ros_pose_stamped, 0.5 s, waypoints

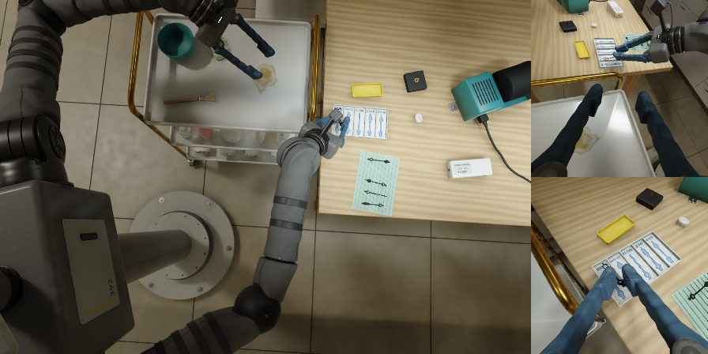R 707 218 57, 65 40 -64, 64 -74 19, 9. L 522 379 179, 61 -57 -55, -65 -76 7, 51. Camera 436 -2 1004, 3 12 -99, 97 -24 0
right_pose: {position: {x: 0.7069, y: 0.2184, z: 0.0568}, orientation: {x: -0.835, y: -0.353, z: -0.417, w: 0.061}}
right_gripper: {position: 0.0090}
left_pose: {position: {x: 0.5223, y: 0.3786, z: 0.1793}, orientation: {x: 0.831, y: -0.291, z: 0.434, w: 0.193}}
left_gripper: {position: 0.0510}

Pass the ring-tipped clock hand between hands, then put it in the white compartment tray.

right_pose: {position: {x: 0.7056, y: 0.2195, z: 0.0400}, orientation: {x: -0.837, y: -0.349, z: -0.417, w: 0.059}}
right_gripper: {position: 0.0080}
left_pose: {position: {x: 0.5225, y: 0.3783, z: 0.1792}, orientation: {x: 0.831, y: -0.291, z: 0.434, w: 0.194}}
